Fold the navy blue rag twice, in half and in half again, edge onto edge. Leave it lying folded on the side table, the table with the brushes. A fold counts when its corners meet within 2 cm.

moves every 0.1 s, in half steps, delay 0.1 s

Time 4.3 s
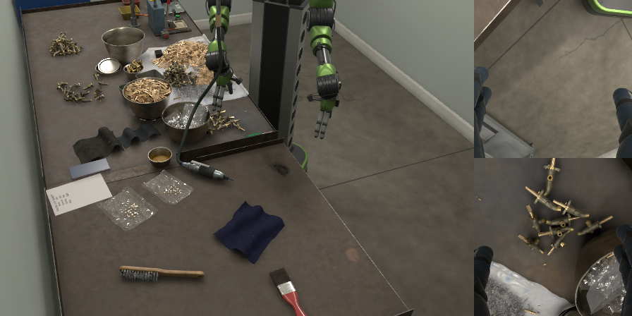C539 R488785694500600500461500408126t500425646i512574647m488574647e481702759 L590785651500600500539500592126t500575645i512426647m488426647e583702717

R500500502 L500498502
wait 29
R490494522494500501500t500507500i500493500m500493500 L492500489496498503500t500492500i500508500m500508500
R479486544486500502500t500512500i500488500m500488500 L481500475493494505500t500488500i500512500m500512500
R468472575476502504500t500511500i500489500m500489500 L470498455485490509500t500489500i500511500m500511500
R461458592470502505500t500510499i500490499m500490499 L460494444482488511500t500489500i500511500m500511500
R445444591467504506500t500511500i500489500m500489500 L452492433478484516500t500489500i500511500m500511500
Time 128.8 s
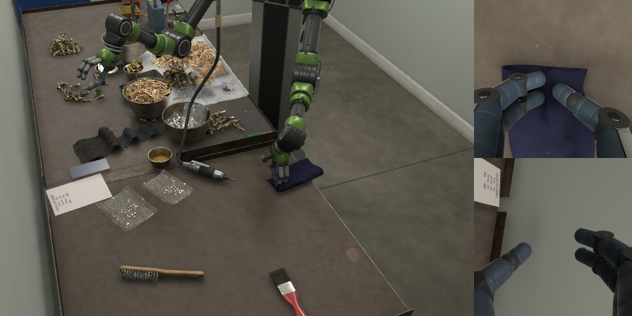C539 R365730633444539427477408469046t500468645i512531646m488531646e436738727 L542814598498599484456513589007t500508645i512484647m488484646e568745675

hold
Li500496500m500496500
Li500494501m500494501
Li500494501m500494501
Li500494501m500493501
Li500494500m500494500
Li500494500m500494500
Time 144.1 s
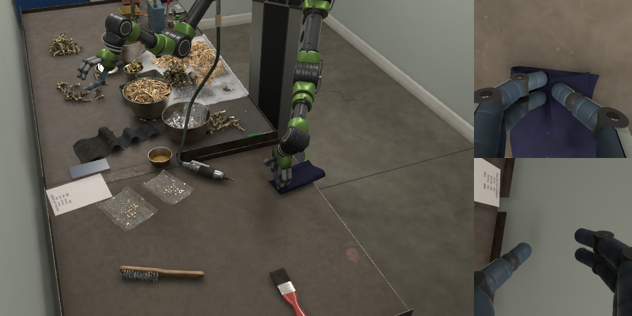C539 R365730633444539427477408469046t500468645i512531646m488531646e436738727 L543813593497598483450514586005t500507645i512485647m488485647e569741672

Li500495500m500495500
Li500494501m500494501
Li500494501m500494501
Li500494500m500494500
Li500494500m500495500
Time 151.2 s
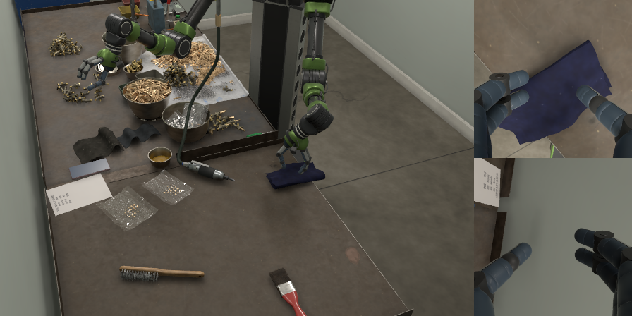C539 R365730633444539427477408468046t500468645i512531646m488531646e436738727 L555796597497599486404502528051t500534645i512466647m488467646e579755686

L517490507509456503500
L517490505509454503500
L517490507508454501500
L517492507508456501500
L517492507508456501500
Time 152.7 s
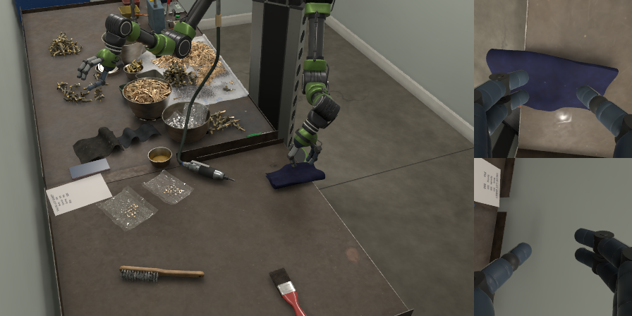C539 R365730633444539427477408468046t500468645i512531646m488531646e436738727 L564792600500600500410500456051t500534645i512466647m488467646e581759691

R500496502 L500504502
Re497504494 L500512502e499512496
Re494510491 L500522502e499524496
Re492516487 L500532502e499534496
Re491518485 L500536502e499538496
Re489518486 L500540502e499542496
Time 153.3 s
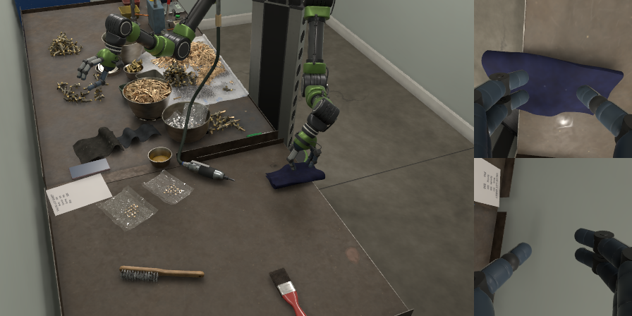C539 R365730633444539427477408468046t500468645i512531646m488531646e435740726 L564796600500600500410500456051t500534645i512466647m488467646e581763691

Re491520485 L500540502e499542496
Re492516487 L500538502e499538496
R503498504e494514489 L500532502e499530496
Re495510493 L500522502e499522496
hold
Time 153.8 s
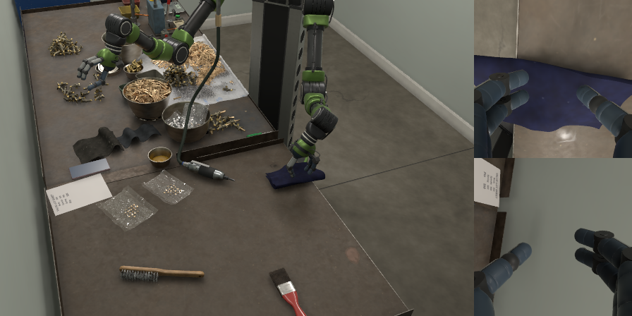C539 R365730633444539427477408468046t500468645i512531646m488531646e433744723 L563805600500600500410500456051t500534645i512466647m488467646e581772691

R500500502
hold
L502500502
hold
hold
L499508504
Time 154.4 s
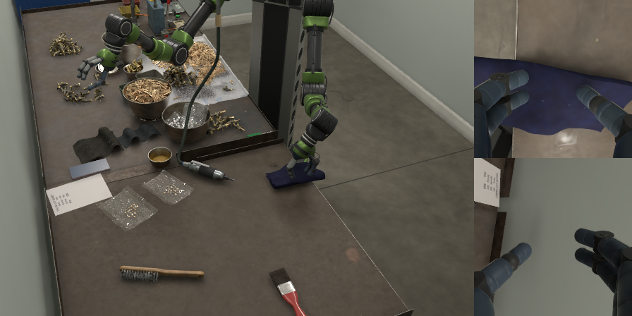C539 R365730633444539427477408468046t500468645i512531646m488531646e433745723 L564806600500600500410500456051t500534645i512466647m488467646e582774691

L497516509
L496524511
L497524509
L499524506
L501522504
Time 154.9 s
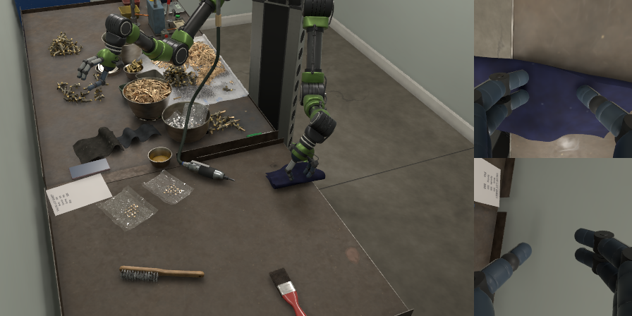C539 R365730633444539427477408468046t500468645i512531646m488531646e433745723 L563810601500600500410500456051t500534645i512466647m488467646e581775693

hold
L500506502
hold
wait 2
L500502502
L500504502t500501501
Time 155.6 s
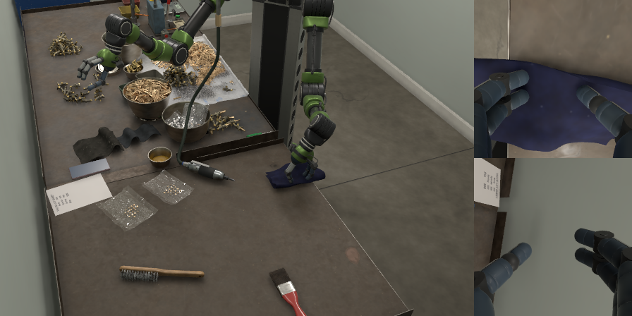C539 R365730633444539427477408468046t500468645i512531646m488531646e433745723 L563813601500600500410500456051t500534645i512467647m488467646e581775694

L500508502
L500510502
L502512502
L500498502
hold
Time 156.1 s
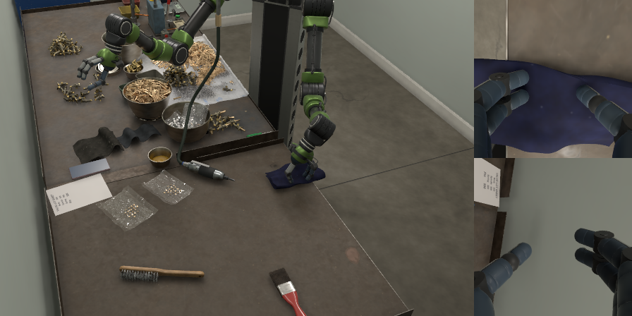C539 R365730633444539427477408469046t500468645i512531646m488531646e433745723 L563813601499600499410499456050t500534646i512467647m488467646e581775694

hold
hold
hold
L502500502
hold
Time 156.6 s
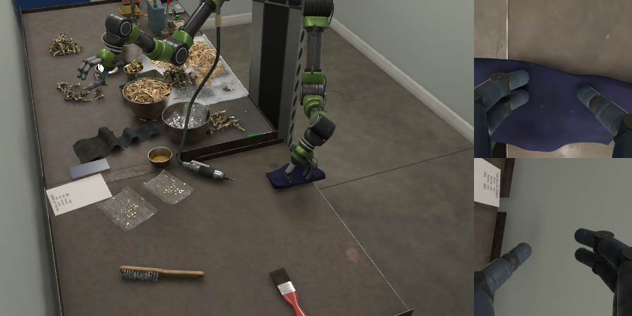C539 R365730633444539427477408468046t500468645i512531646m488531646e433745723 L563813601500600500410500456051t500534646i512467647m488467646e581775694

Lt500501500
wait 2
L500504502
L500506502502500498500
L500508502
L500508502t500501500
L493510509502506500500
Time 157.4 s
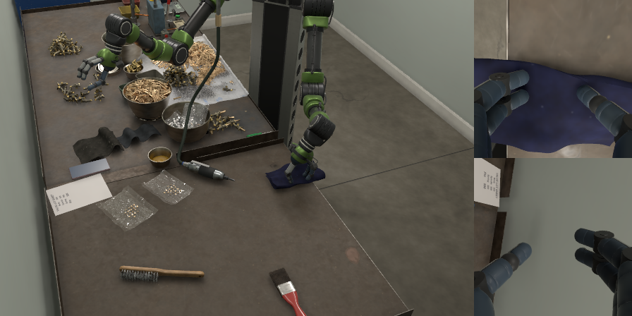C539 R365730633444539427477408469046t500468645i512531646m488531646e433745723 L563813601500600500410500456051t500534645i512467647m488467646e581775694

L485510517502512500500t500501500
L476508525502518500500
L472508527500522500500
L471510529500524500500
L471510529500524500500
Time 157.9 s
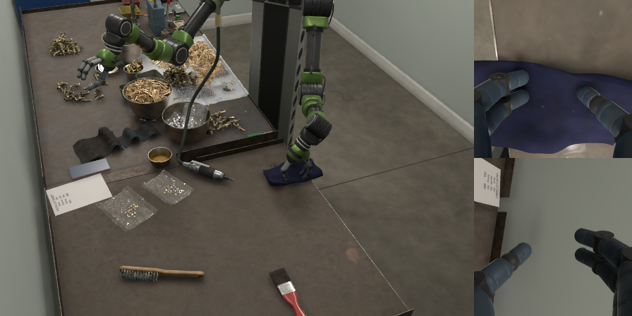C539 R365730633444539427477408468046t500468645i512531646m488531646e433745723 L559814604501600500406501466051t500534645i512466646m488467646e580776695

L471510529502522500500
L474510527502520502500
L481510522502514502500
Lm500500501
hold
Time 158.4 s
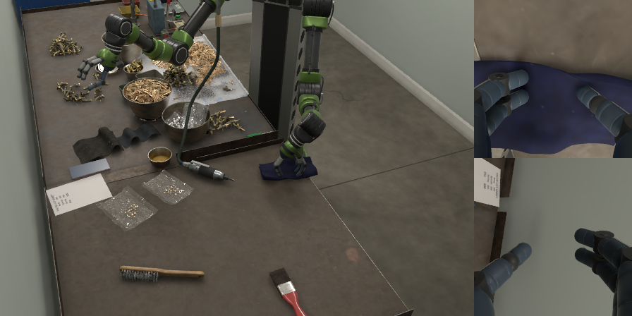C539 R365730633444539427477408469046t500468645i512531646m488531646e433745723 L554814609501600499402501480051t500534645i512466646m488467646e578777697

Lt500502501
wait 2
L501498504502500502500i500501501
L501486504503502504500
L501484504
hold
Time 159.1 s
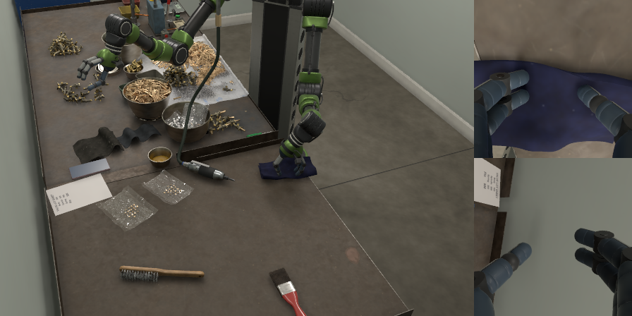C539 R365730633444539427477408468046t500468645i512531646m488531646e433745723 L553813610500600501402500481052t500535646i512467647m488467647e578777697

Lt500499500
L500496502i500500499
hold
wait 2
L502478502500498500500t500504499i500495500m500496499
L507454503498498502500
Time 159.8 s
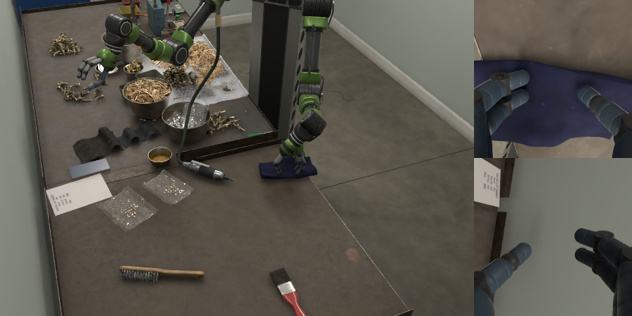C539 R365730633444539427477408468046t500468645i512531646m488531646e433745723 L553812610500600501402500482051t500535646i512467646m488467647e578777696

L528434507494498513500
L551428515492498526500t500501500m500498500
L576440529492498536500
L590458541493500542500
L598474550491500544500
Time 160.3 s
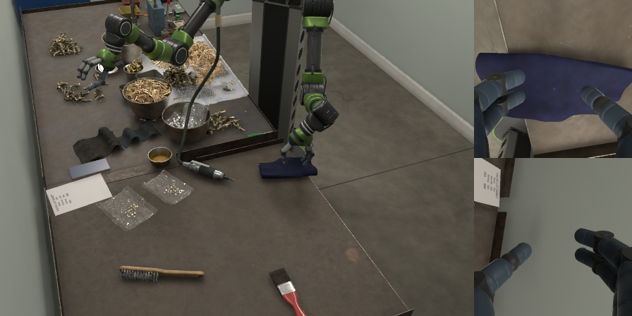C539 R365730633444539427477408468046t500468645i512531646m488531646e433745723 L560799612487599497403487480059t500539645i512463646m488463646e583778698

L600480552491498544500
L596482548491498544500
L589490545491498544500
L569506533491500544500
L550526520491500544500
